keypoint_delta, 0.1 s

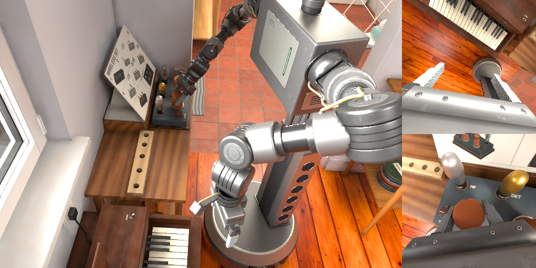R -62 1081 1255, -55 80 -25, -43 -1 90, 59. L 105 775 423, 0 100 0, -28 0 96, 110. Base. Camera 1941, 5 73 69, 100 -6 0

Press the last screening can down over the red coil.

R500500500510501479490500521 L500500500 B500500500
